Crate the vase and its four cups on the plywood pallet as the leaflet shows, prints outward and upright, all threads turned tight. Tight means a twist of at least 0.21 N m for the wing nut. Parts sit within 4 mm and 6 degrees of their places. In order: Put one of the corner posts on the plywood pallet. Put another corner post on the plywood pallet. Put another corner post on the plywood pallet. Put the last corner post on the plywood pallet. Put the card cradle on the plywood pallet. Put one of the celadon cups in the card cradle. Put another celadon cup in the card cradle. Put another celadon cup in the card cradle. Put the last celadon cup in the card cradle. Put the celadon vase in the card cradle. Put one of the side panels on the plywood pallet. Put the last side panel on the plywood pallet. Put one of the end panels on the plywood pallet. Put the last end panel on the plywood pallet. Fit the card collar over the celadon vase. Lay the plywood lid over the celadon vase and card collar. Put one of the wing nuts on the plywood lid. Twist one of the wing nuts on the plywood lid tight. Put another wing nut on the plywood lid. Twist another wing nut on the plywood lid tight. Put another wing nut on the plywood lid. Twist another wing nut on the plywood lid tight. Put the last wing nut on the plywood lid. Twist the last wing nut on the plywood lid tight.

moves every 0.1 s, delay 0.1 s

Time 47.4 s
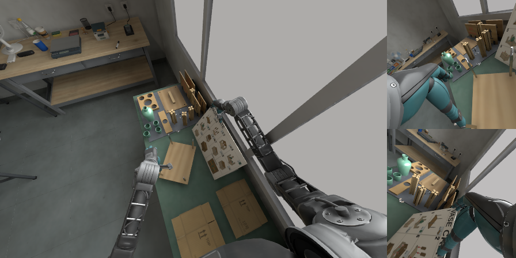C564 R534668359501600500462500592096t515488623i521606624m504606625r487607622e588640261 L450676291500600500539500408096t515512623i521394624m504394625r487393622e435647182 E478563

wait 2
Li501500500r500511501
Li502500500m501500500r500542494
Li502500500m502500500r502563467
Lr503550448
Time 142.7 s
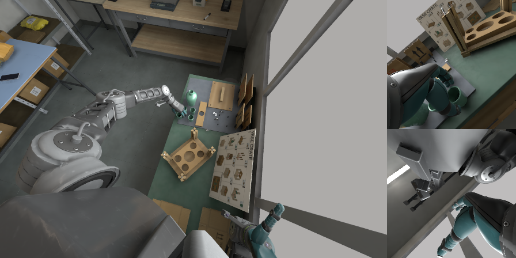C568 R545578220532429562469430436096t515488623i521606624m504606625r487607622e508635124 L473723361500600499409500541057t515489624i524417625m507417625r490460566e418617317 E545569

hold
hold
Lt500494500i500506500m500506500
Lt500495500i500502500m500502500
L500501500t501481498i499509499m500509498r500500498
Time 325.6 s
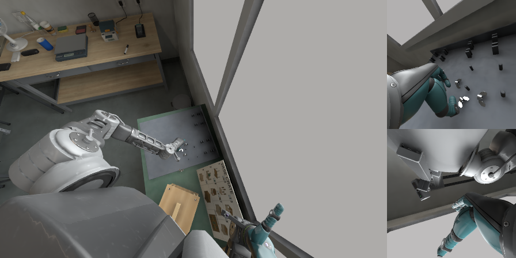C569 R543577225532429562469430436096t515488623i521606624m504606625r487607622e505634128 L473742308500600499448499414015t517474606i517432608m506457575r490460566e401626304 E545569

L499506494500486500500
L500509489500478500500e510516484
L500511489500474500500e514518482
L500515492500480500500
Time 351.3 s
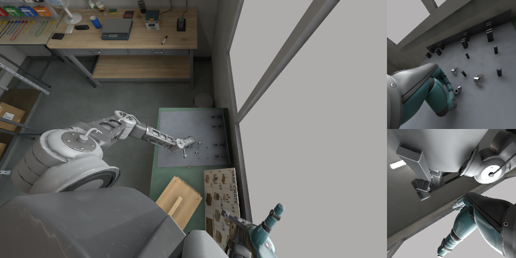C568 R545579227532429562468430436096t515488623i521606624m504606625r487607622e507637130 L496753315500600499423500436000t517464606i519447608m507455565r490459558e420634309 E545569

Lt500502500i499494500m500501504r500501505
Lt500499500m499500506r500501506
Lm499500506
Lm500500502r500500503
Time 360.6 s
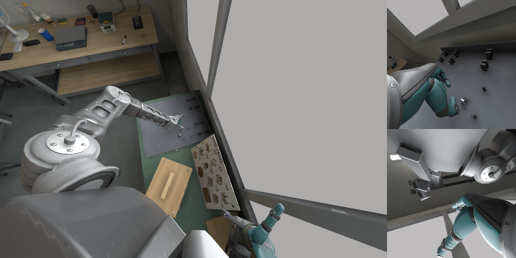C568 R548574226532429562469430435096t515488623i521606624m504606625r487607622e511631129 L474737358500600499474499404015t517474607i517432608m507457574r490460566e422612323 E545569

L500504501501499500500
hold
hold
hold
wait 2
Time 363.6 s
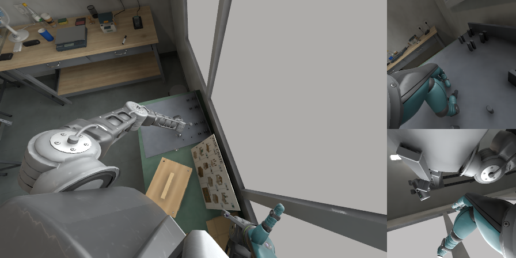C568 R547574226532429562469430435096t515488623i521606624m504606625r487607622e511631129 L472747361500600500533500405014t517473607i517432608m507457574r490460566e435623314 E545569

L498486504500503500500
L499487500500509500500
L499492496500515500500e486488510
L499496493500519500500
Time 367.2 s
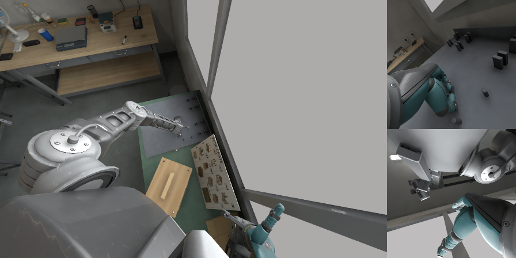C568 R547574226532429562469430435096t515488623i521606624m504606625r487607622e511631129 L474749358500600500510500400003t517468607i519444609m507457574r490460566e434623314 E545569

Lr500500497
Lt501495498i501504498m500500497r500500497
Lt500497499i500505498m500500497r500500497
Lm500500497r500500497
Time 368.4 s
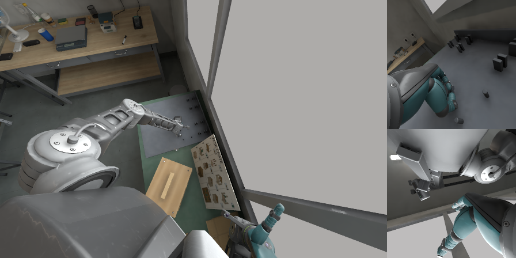C568 R548574226532429562469430435096t515488623i521606624m504606625r487607622e511631129 L474746358500600500510500400002t518467606i518443609m507456565r490458558e432621316 E545569

L500470500
L500460500e476472519
L499450500e473466520
L500444501
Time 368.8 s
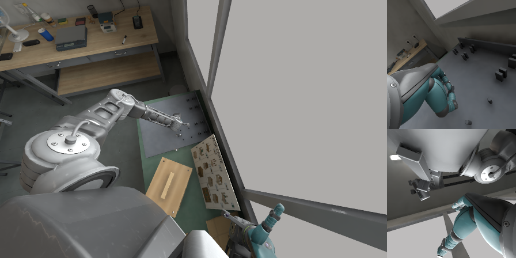C568 R548574226532429562469430436096t515488623i521606624m504606625r487607622e511631129 L474729358500600500510500400002t518467606i518443609m507455564r490458557e421609324 E545569

L500443500
L500443500
L500444500
L500449500e479469506
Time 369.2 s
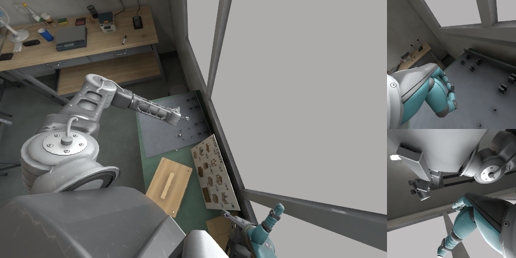C568 R547574226532429562469430435096t515488623i521606624m504606625r487607622e511631128 L474706358500600500510500400002t518467606i518443609m507455564r490458557e409596328 E545569

L500455500
L500468500
L500480500
L501491500
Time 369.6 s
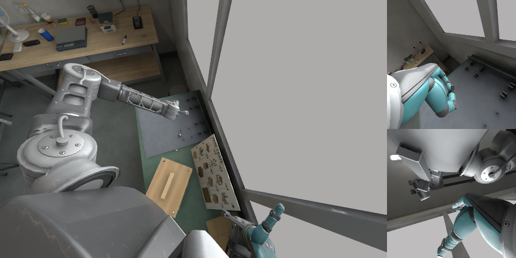C568 R547574226532429562469430436096t515488623i521606624m504606625r487607622e511631128 L474691358500600500510500401002t518467606i518443609m507455564r490458557e403588329 E545569

hold
hold
hold
L500500500 B499498501
B495491505
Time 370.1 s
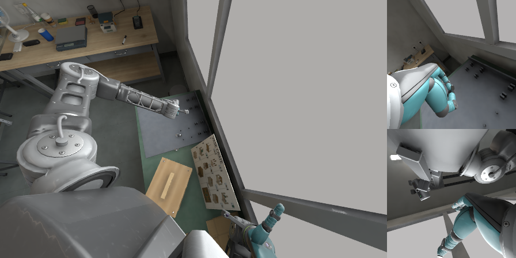C568 R547574226532429562469430435096t515488623i521606624m504606625r487607622e511631128 L474690358500600500510500401002t518467606i518443609m507455564r490458557e403587329 E545569

B489481511
B483471516
B477462521
B472454525
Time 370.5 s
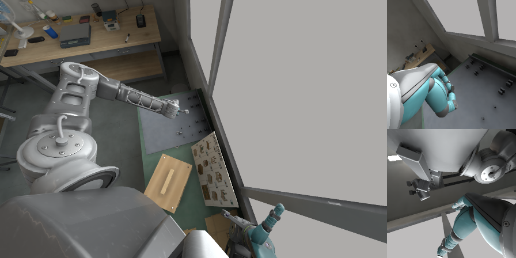C568 R546576217531428563470430435096t515488623i521606624m504606625r487607622e511633118 L471693350500600500511500401002t518467606i518443609m507455564r490458557e400590316 E545569

B467448528
Lt499498499i501506497 B463445530
B461443532
B460444533
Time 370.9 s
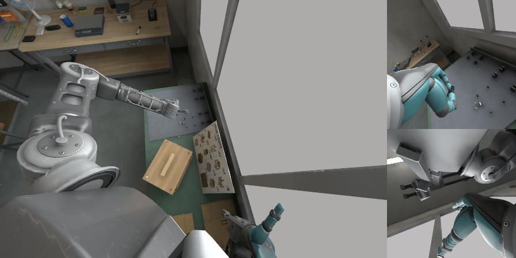C568 R548574222530428563471430434096t515488623i521606624m504606625r487607622e516632121 L470691352500600500513500401002t518467606i518443609m507455564r490458557e400588316 E545569

B459446532
B460450530
B463456527
B467463523
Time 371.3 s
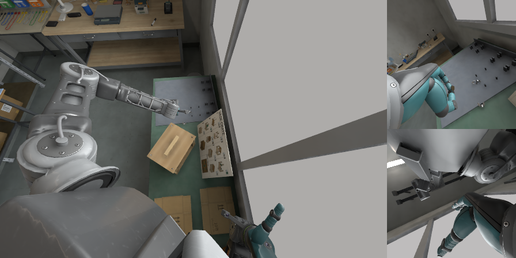C569 R545575221530429563471430435096t515488623i521606624m504606625r487607622e512633121 L469692352500600500512500401002t517467607i518443609m507455564r490458557e398589317 E545569

B473470519
B480478514
B488487509
hold
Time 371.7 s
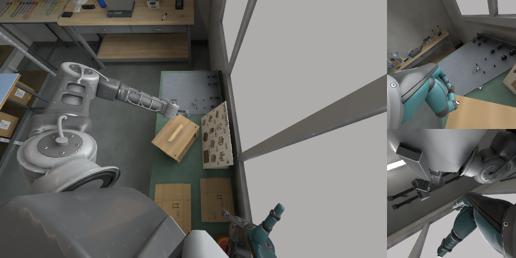C568 R547575225531429563470430435096t515488623i521606624m504606625r487607622e511633128 L471692357500600500511500401002t517467607i518443609m507455564r490458557e401589326 E545569

hold
hold
hold
hold
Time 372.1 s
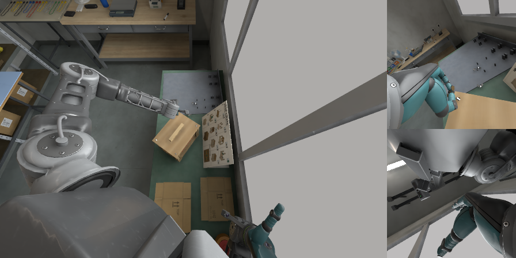C568 R548578224532429562469430436096t515488623i521606624m504606625r487607622e511636127 L475695357500600500510500400002t517467607i518443609m507455564r490458557e404592327 E545569

hold
L498501499500496500500
L496502498499491500500
L493504496498484500500
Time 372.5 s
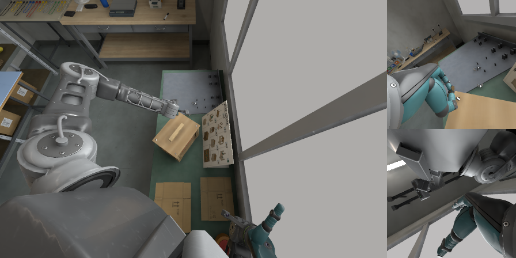C568 R548578224532429562469430436096t515488623i521606624m504606625r487607622e511636127 L474696356500600500513500401002t517467607i518443609m507455564r490458557e404593327 E545569

L490506495498479500500
L490508494498479500500
L491509495498481500500
L493509497499487500500
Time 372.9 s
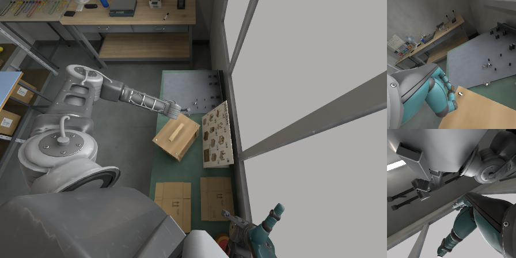C568 R548578224532429562469430436096t515488623i521606624m504606625r487607622e511636127 L470698354501600497540497408002t517467607i518443609m507455564r490458557e407596327 E545569

L497508499500493500500
L499505500
L500502500
hold
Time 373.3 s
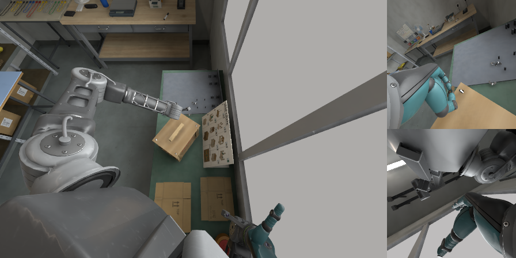C568 R548578224532429562469430436096t515488623i521606624m504606625r487607622e511636127 L469701354502600497548496413002t517467607i518443609m507455564r490458557e408597327 E545569

hold
L501500500
hold
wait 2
L504500503
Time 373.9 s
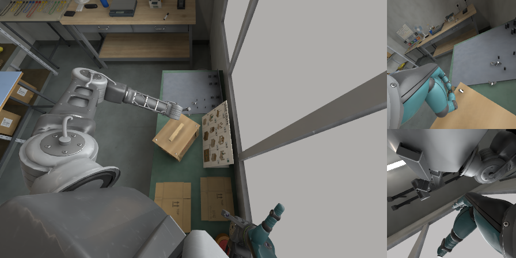C568 R548578224532429562469430436096t515488623i521606624m504606625r487607622e511636127 L469701354502600497548497412002t517467607i518443609m507455564r490458557e408597327 E545569

L508500505
R501500500 L511501507
L509501506
L506502504
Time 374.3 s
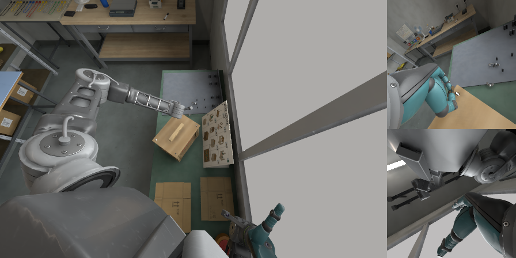C568 R548578224532429562469430436096t515488623i521606624m504606625r487607622e511636127 L472701356502600497548497412002t517467607i518443609m507455564r490458557e410598327 E545569

L502502501
L500503500
hold
L500503500
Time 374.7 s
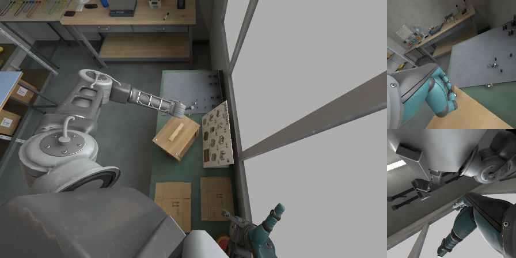C568 R548579224532429562469430436096t515488623i521606624m504606625r487607622e511636127 L473702356502600497548497412002t517467607i518443609m507455564r490458557e411599328 E545569

L500503500
L500503500
L500502500
L500502500
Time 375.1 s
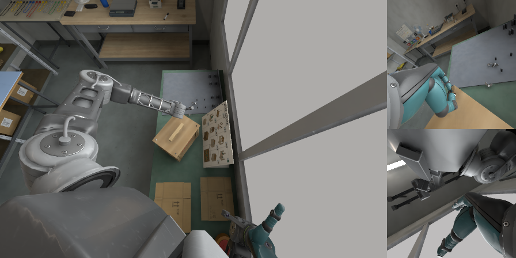C568 R548578224532429562469430436096t515488623i521606624m504606625r487607622e511636127 L473703356502600497548497412002t517467607i518443609m507455564r490458557e412600327 E545569

hold
hold
hold
L500501500
L500503500
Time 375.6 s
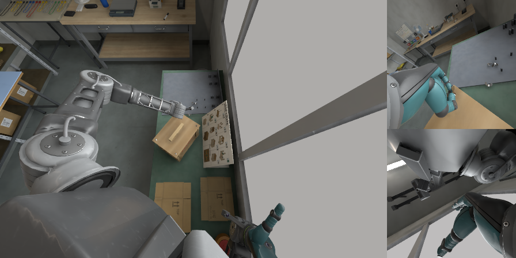C568 R548579224532429562469430436096t515488623i521606624m504606625r487607622e511636127 L473704356502600497548497412002t517467607i518443609m507455564r490458557e412600327 E545569

L500503500
L501502500500504500500
L501501501500524499500e489489501
L501500502500547499500
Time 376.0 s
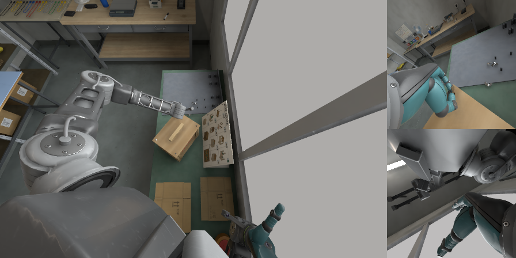C568 R548578224532429562469430436096t515488623i521606624m504606625r487607622e511636127 L473705356501600497544497410003t517467607i518443609m507455564r490458557e411599327 E545569

L501499502500560499500
L501499501501562500500
L501499501501562499500e480479497
L501499501500560499500
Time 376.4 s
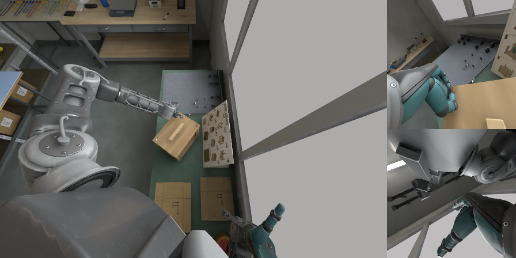C568 R548578224532429562469430436096t515488623i521606624m504606625r487607622e511636127 L474705356498600497464496407003t518467607i518443609m507455564r490458557e400590326 E545569

L501499501500549499500
L501499501500537499500
L501500500500530499500
L502500500500528499500
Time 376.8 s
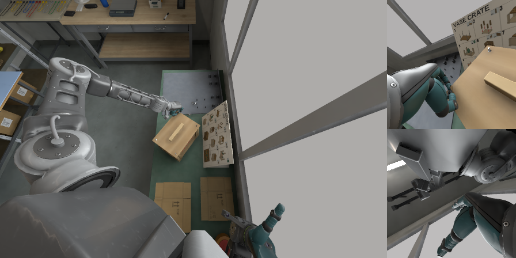C568 R548578224532429562469430436096t515488623i521606624m504606625r487607622e511636127 L474705356497600498415496448003t518467607i518444609m507455564r490458557e401586327 E545569

L502500501501530499500
L502499501501535500500e531485516
L501499501500538500500
L502499501500543500500e525501508
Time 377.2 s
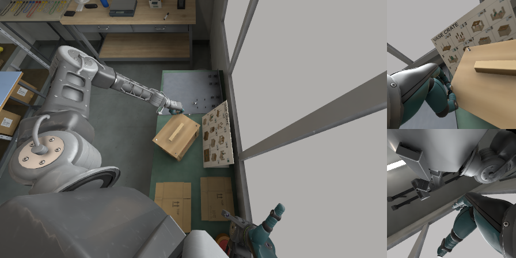C568 R548578224532429562469430436096t515488623i521606624m504606625r487607622e511636127 L474705356497600500400497492003t518468607i518444609m507455564r490458557e411580333 E545569

L502499500500551500500e521514504
L502499500501559501500e522524502
L501500500501562501500
L501500500501562500500
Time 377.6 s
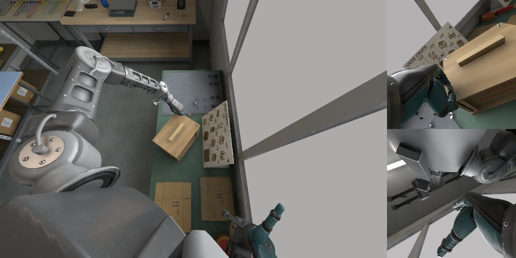C568 R548579224532429562469430436096t515488623i521606624m504606625r487607622e511636127 L474705356498600502422497562003t519467607i518444609m507455564r490458557e421587334 E545569

L501500500500562500500e544516502
L501499500500551501500t499498499i501503498
L501497501500528501500t499500500i500501500
L503492502t500502500i500498500
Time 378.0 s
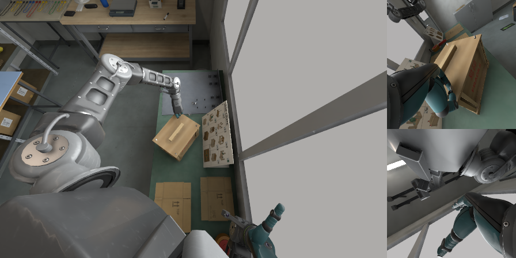C568 R548578224532429562469430436096t515488623i521606624m504606625r487607622e511636127 L474705356500600503487497599003t519467607i518443609m507455564r490458557e434591335 E545569

L505486502t500505501i499497499
L507485502t501503500
L507491501t500499500i500496500m500501503r500501503
L505498499t499497499i500497500m500500506r500501505
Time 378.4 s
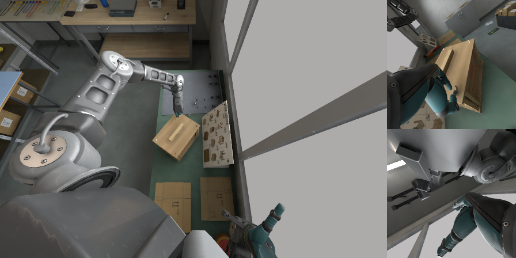C568 R548579224532429562469430436096t515488623i521606624m504606625r487607622e511636127 L476700356500600503490497599008t519471608i518440608m507455564r490458558e433588336 E545569

Lm500501507r500501506
Li500500499m500500506r500501505
Lm500500504
hold
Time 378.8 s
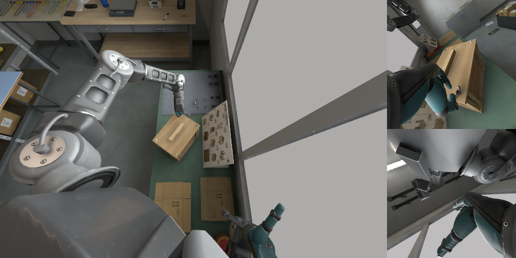C568 R548579224532429562469430436096t515488623i521606624m504606625r487607622e511636127 L477699356500600503490497599006t518468607i518438608m507456572r490460565e434588336 E545569

Lr500500501
Lm499500501
L498500501500489500500
L493500501500466500500m500500501
L489500501500446500500
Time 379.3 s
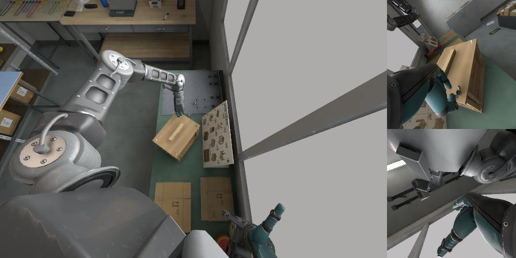C568 R548578224532429562469430436096t515488623i521606624m504606625r487607622e511636127 L477700356499600503479497598006t518468607i518438608m506456574r490460566e429588336 E545569

L492500501500438500500
L497500501499437500500
L500499501499436500500
L499499501500438500500
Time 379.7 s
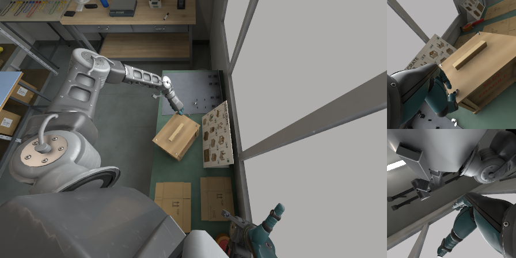C568 R548579224532429562469430436096t515488623i521606624m504606625r487607622e511636127 L474700357496600501412496547006t518468607i518438608m506456574r490460566e409583332 E545569

L499499500500442499500
L500500499500446499500
L501500499500448499500e508482506
L501498500500448500500e508489505
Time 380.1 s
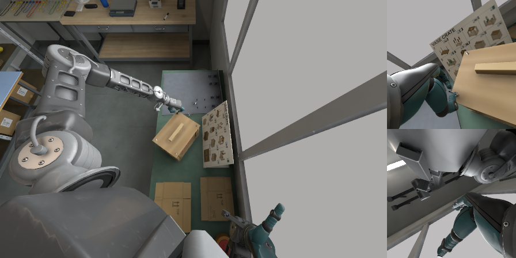C568 R548579224532429562469430436096t515488623i521606624m504606625r487607622e511636127 L474700357497600498405497469006t518468607i518438608m506456574r490460566e405577331 E545569

L497501499500445501500e499505499
L496502498500441501500e497520496
L497501498499439501500e503526497
L499500499499438501500
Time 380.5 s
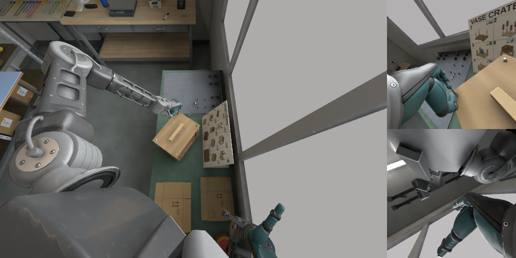C568 R548578224532429562469430436096t515488623i521606624m504606625r487607622e511636127 L473699356499600497457497410006t518468607i518438608m506456574r490460566e405582330 E545569

L500501499499437501500
L502501499500438501500
L501505498500453501500e533515506
L501511499500477501500e522511503
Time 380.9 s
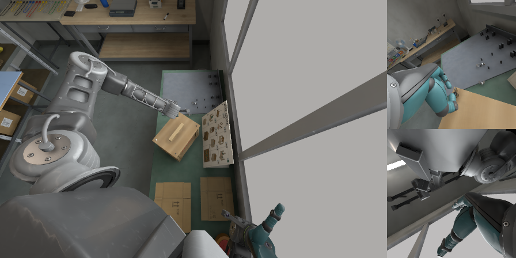C568 R548578224532429562469430435096t515488623i521606624m504606625r487607622e511636127 L473700356502600496541496409006t518468607i518438608m506456574r490460566e417589333 E545569

L501511501500509501500e503503500
L500507501500539500500e483494497
L500501502501557499500e470485495
L500500501501563499500
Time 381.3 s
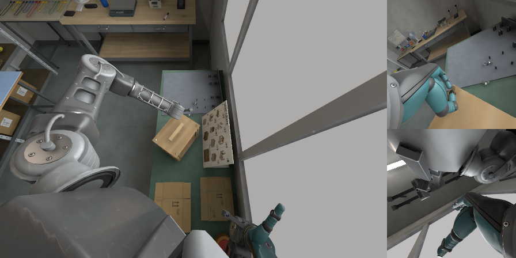C568 R548578224532429562469430436096t515488623i521606624m504606625r487607622e511636127 L473703356501600496529496404006t518468607i518438608m506456574r490460566e416589333 E545569

L501500500501564499500
L501499500500564499500
L501499501500564499500t499499499
L501499501501564499500i500501500
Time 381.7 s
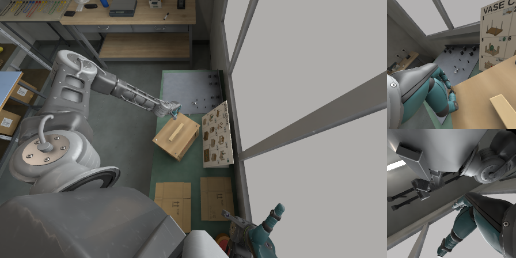C568 R548578224532429562469430436096t515488623i521606624m504606625r487607622e511636127 L474703356497600497436496424007t518468607i518438608m506456574r490460566e403582329 E545569

L501499500501564499500
L502499501500563499500e517501507
L501499501500564499500
L500500500500564500500t498498499e526516506
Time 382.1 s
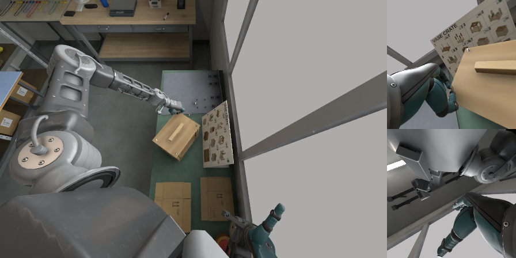C568 R548578224532429562469430436096t515488623i521606624m504606625r487607622e511636127 L474703356497600500400497502007t518469607i518438608m506456574r490460566e409583332 E545569

L501499500500564500500
L500500500500563500500
L501499500500563500500
L501500499500563500500
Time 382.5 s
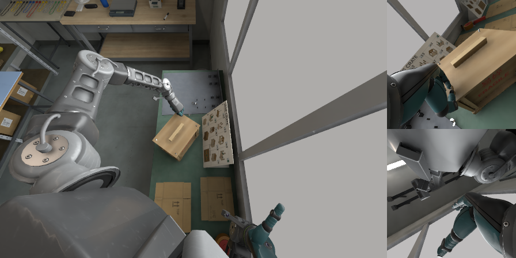C568 R548579224532429562469430436096t515488623i521606624m504606625r487607622e511636127 L474704356499600503439497579005t517467606i518438608m506456574r490460566e424589335 E545569

L501499500500533501500
L501498501499485501500
L499497501499450501500e463488497
L498495501499439501500
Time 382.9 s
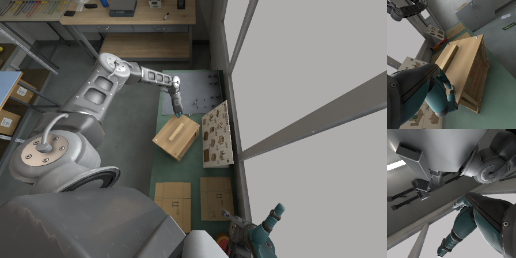C568 R548579224532429562469430436096t515488623i521606624m504606625r487607622e511636127 L474703356499600503456497590005t517467606i518438608m506456574r490460566e424589335 E545569

L500493501500437500500t501501500
L499493501500437500500
L499493501500437500500
L500494500500438499500
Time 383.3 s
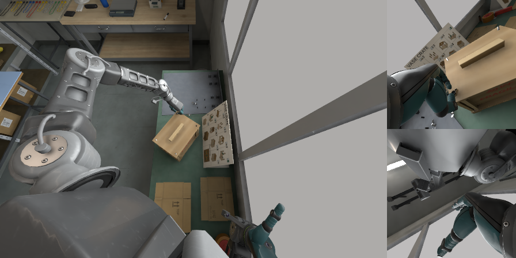C568 R548579224532429562469430436096t515488623i521606624m504606625r487607622e511636127 L474701357496600501406496533006t517468606i518438608m506456574r490460566e409583332 E545569

L501496499500439499500
L500498500500439499500e503487503
L500499501500438500500e497505498
L495503498499437502500e493521494
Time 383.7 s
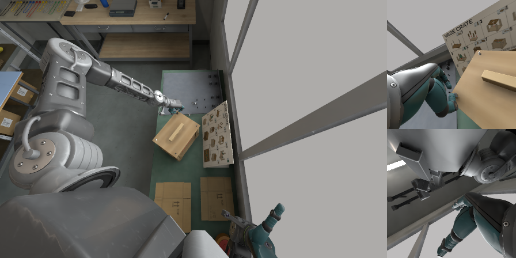C568 R548578224532428562469430435096t515488623i521606624m504606625r487607622e511636127 L474699357498600498420497439006t517468606i518438608m506456574r490460566e405577331 E545569

L497501498499437501500e504524498
L499500498500437501500
L500500499500438501500
L501501498500438501500
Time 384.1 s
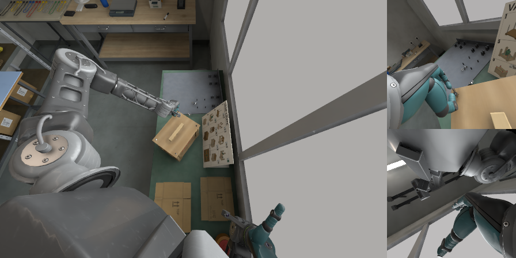C568 R548578224532429562469430435096t515488623i521606624m504606625r487607622e511636127 L473699356501600496498496400006t517468606i518438608m506456574r490460566e410586332 E545569

L501505498500450501500e533516506
L502511498500474501500
L501511501500506501500
L500507501500536500500
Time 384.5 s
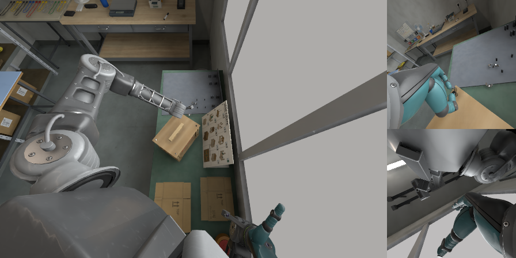C568 R548578224532428562469430435096t515488623i521606624m504606625r487607622e511636127 L473702356502600497550496414006t517468606i518438608m506456574r490460566e418591333 E545569

L499502502500555500500e471486495
L500500501501563499500
L501499501501564499500
L501499500500564499500t499499500
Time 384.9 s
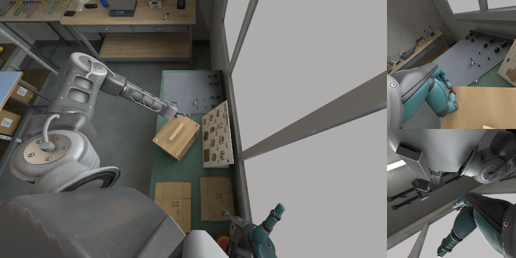C568 R548578224532429562469430436096t515488623i521606624m504606625r487607622e511636127 L474703356500600496488496401006t518468606i518438608m506456574r490460566e410587331 E545569

L501499501500564499500
L501499501500564499500
L501499500501563498500
L502498501501563498500e518498508
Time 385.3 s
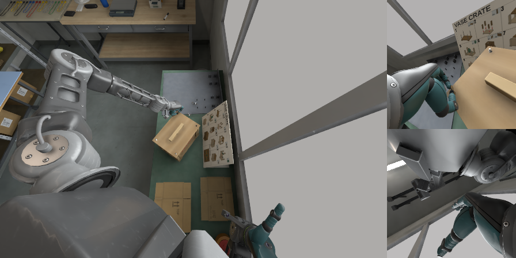C568 R548578224532429562469430436096t515488623i521606624m504606625r487607622e511636127 L474704356496600498410496457006t518468606i518438608m507456574r490460566e404581330 E545569

L501499500500564499500t499499500e521510507
L501500500500564500500
L500500500500563501500
L501500500500563500500
